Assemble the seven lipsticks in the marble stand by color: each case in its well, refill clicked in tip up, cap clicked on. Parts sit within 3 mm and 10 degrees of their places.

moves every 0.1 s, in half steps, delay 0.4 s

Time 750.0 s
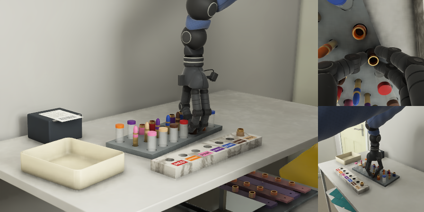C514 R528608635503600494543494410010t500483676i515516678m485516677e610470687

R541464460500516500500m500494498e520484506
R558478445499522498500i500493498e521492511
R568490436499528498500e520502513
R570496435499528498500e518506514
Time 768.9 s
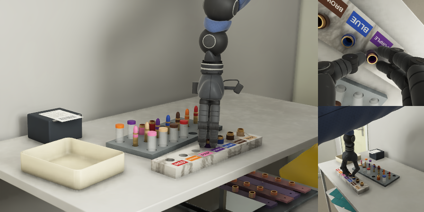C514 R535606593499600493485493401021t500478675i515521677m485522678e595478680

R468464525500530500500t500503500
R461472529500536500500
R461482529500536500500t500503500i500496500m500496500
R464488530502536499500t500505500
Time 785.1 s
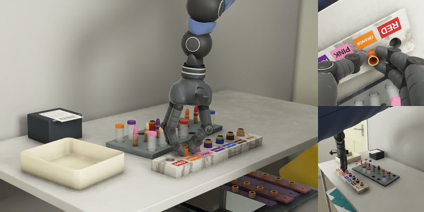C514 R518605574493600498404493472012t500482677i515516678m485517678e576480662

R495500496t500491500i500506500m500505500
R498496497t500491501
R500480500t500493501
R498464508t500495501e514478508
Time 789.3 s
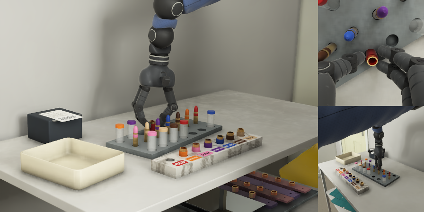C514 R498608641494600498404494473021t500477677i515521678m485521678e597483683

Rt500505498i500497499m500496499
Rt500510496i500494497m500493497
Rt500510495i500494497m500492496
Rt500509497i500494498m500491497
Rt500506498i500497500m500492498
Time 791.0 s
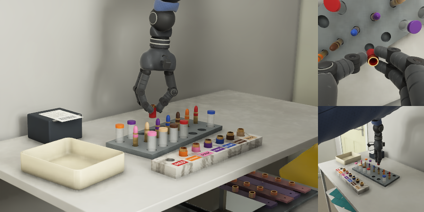C514 R498593639493600498404493473011t500482676i515515677m485518678e599474682

R520506388e461506468
R520506388e459508464
R518506390t500506498m500493497e459504462
R517508388497498499500e457508458
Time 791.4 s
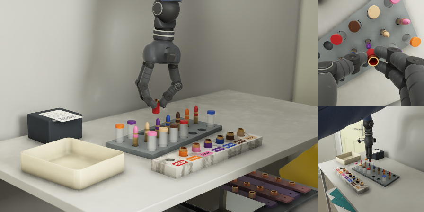C514 R501587621493600499404493473011t500482676i515515677m485518678e595470676

R518506390
R518510390m500494498
R519518394
R515530403m500493498e454518449
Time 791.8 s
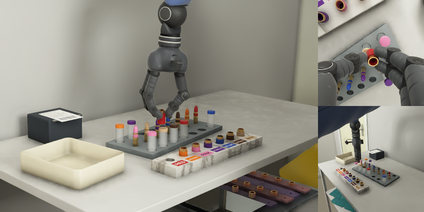C514 R504589598493600499404493473011t500482676i515514677m485518678e586470668

R513534426e462520458
R507536455
R504528481
hold
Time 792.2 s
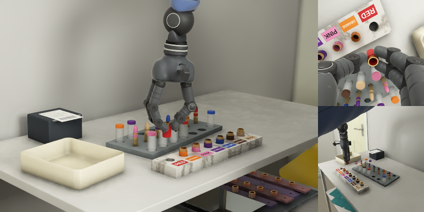C514 R508592575494600498404493472011t500482676i515514677m485517678e576473658

hold
hold
hold
R501506497
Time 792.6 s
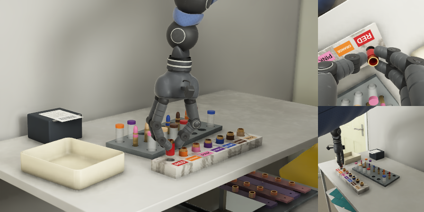C514 R509599564494600498404493472011t500483676i515514677m485517678e570477651

R501512497
R502512499
R502510499
R502514496
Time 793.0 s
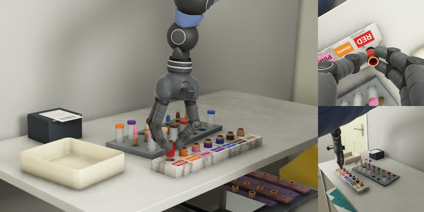C514 R509599564494600498404493472011t500483676i515514677m485517678e570477651

R502518496t500504499i500499500m500495498
R501514497501500502500t500501500m500498500
R499508498t500499500i500501500m500501500
Rt500498500i500502500m500502500
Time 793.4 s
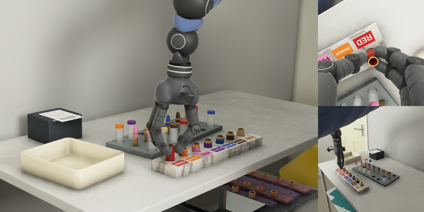C514 R509602564494600498404493472011t500483676i515514677m485517678e569479652

R498500497t500497500i500504500m500503500
R497500495t500496500i500505500m500504500
R495500496t500492500i500508500m500506500
Rt500491500
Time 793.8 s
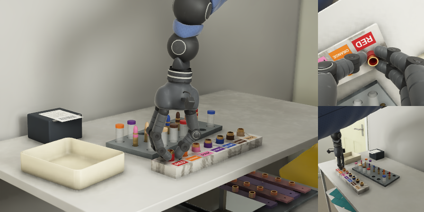C514 R509605564493600498404493472013t500481676i515515677m485519678e568481651

R498498497t500492501i500505501m500503500
R497484499500498500500t500493501
R495470508500494500500t500495501
R490462532500484500500t500500501e523474521
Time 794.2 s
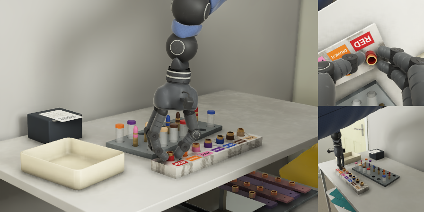C514 R508605564493600498404493472023t500477676i515521677m485524678e568481651

R482464558500474500500t500503500e532472532
R476472571499468503500e537480540
R476480571499464503500t500505500i500496500m500495500e535488542
R475484570499464503500t500505500e533490538
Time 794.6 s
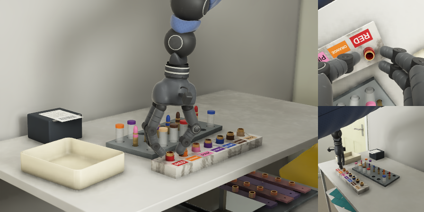C514 R507602566493600498405493469033t500469677i515525678m485525678e569480651

R478484566499464503500t500501500i500499500m500499500e530492533
R478484563499464503500t500506498i500495498m500496498e528494530
R478484566499466503500t500501500i500499500m500499500e530490529
R478484566498466501500t500505499i500497499m500496499
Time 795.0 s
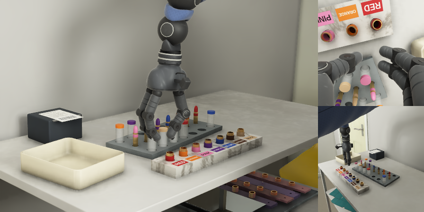C514 R503597581493600495416491447027t500474677i515523678m485523678e576474659

R476484567498466504500t500507498i500495499m500494499
R476484571498466504500t500500501i500501500m500501500
R476484571499468503500t500497501i500502501
R481494557500476500500
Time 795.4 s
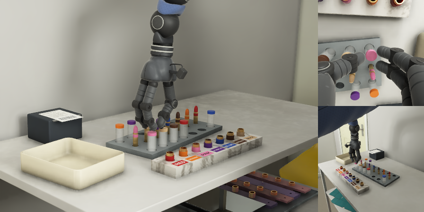C514 R498594595493599492432489427020t500478676i515520677m485520678e583472665

R488504534500486500500e500500500
R492504514e497502499
hold
R501498497
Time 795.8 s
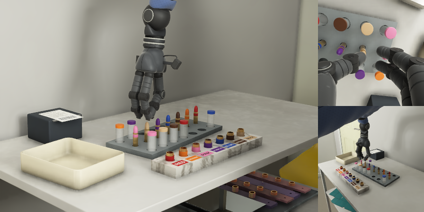C514 R493591610494599488451487414018t500479676i515520678m485520677e589470670

hold
hold
R501506497
R502518499
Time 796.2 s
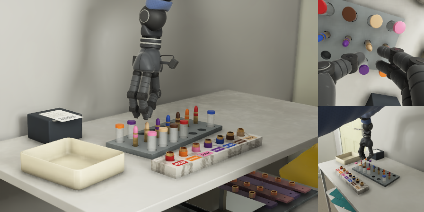C514 R492592613494599488455487412020t500478677i515520678m485521678e589470671

R502530499
R501536497
R501536497
R501530497
R501518497
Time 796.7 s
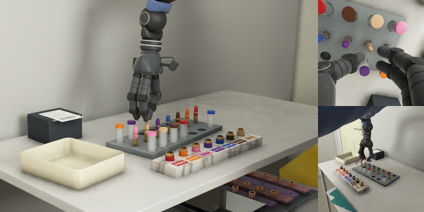C514 R492595613494599488455487412020t500478677i515520678m485521678e589471671

R502510496
hold
R502500499
Rt500504500i500496500m500497500
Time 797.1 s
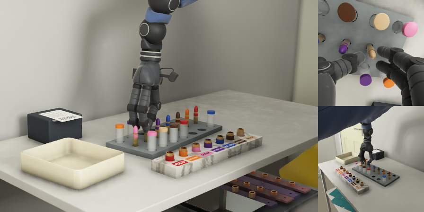C514 R492602614494599488455487412020t500478677i515520678m485521678e587476672

Rt500505500i500495500m500496500
R501498497t500505500i500495500
Rt500505500i500495500m500496500
Rt500505500i500495500m500496500
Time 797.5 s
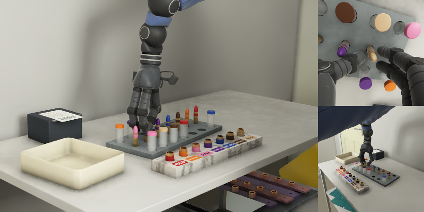C514 R492604613494599488455487412020t500478677i515520678m485521678e587477672

Rt500502500i500498500m500496500
Rt500499500i500500499m500496501
Ri500500499m500496500
Rm500495500
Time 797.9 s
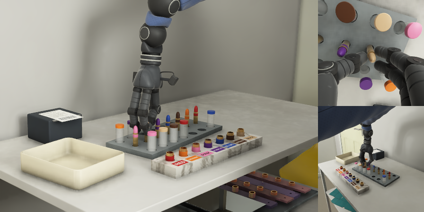C514 R492604613494599488455487412010t500483677i515515678m485517678e587477672

Rm500495500
Rt500510496i500493497m500494497
Rt500520491i500485494m500488494
Rt500526487i500480491m500484491
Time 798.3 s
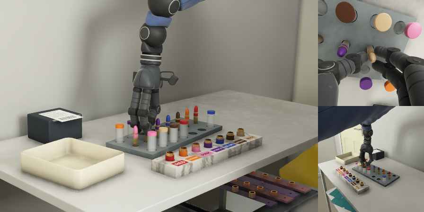C514 R492604613494599488455487412008t500483677i515515678m485512678e587477672

Rt500522488i500479490
Rt500521489i500476490
Rt500520490
R501494497
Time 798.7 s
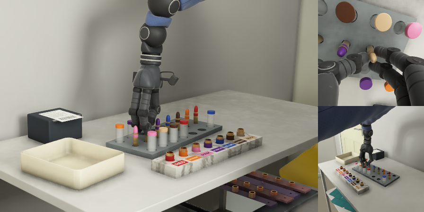C514 R492604613494599488455487412000t500487675i515515678m485504675e587477672

R501480497e501488494
R501460497
R506434499
R514420500
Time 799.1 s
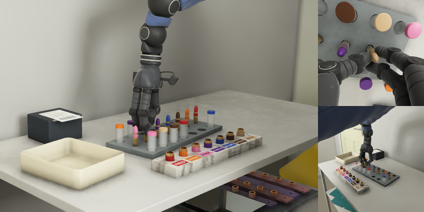C514 R492604613494599488455487412000t500490675i515516678m485500673e587477672

R540428503e538460516
R568448507499500498500i500475489e553466533
R592472511e566484548
R605490512e570498555
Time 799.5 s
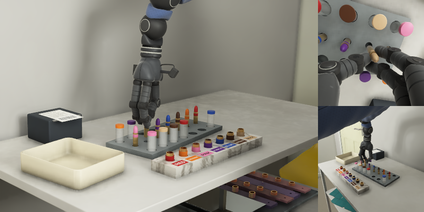C514 R492597614494599488455487412000t500490675i515516678m485500673e589472672

R607502513496500498500e574506558
R607504513496502498500e577506555
R609508512e576512554
R609508512498502497500e576512549
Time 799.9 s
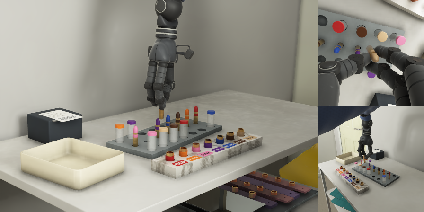C514 R505585615494599488455486412000t500490675i515516678m485500673e600465678

R606506511e579510547
R605506512e580512544
R603506513497500499500e583516542
R595506512496500498500e577518537
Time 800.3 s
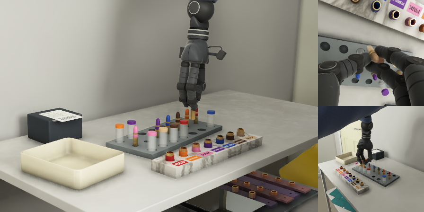C514 R528587618493599487454485413000t500489675i515516678m485500673e617465690

R570510506t500519491i500474488e555518527
R542514502e528518515
R516510499e513510509
hold
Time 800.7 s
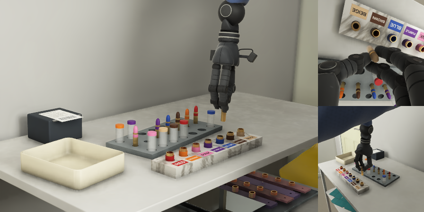C514 R550588621494599485453484413000t500489675i515516678m485500673e635467699

hold
R505506497
R508514497
R506514499
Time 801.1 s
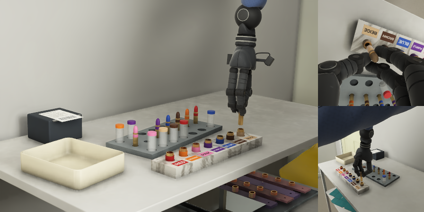C514 R560591623494599484453483413000t500489675i515515678m485500673e642470702

R502510499
R501508497
R501510497
R501516497
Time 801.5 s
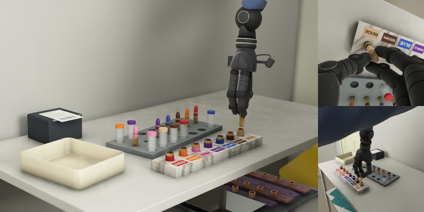C514 R561593623495599484453484413000t500489675i515515678m485500673e642470703

R502524499
R503530498t500522488i500478491m500491496
R505536497
R502532496
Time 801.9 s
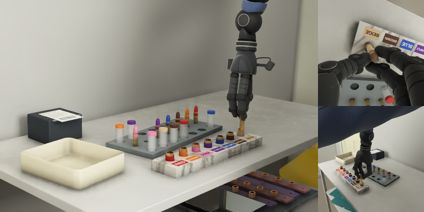C514 R561594623495599484453483413000t500490675i515515678m485500673e642472703

R502522496
R501504497
hold
hold
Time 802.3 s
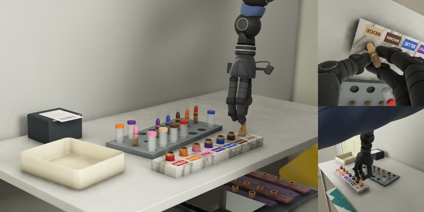C514 R561598623495599484453483413000t500491674i515517678m485500674e641474704

R501500497
R501504497e500502500
R501506497e501500502
R501506497
